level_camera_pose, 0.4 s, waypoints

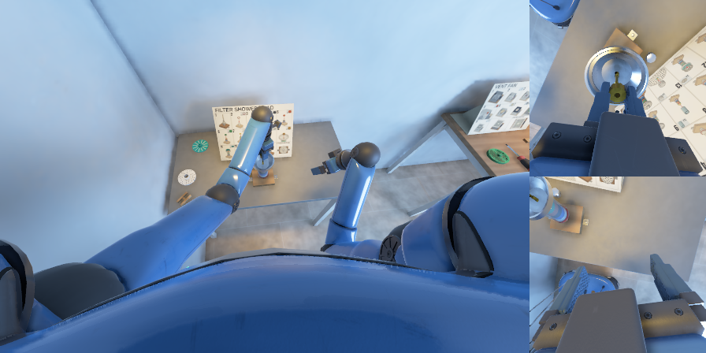R 245 630 394, -20 90 39, 89 0 45, 94. L -9 681 490, 0 100 0, -55 0 83, 25. Base. Camera 905, 0 88 48, 100 0 0
R561658349480590539589500545094 L498670373500600500445500583025 B500500500

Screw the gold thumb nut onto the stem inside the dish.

R561657348 L498676372500600500445500583015
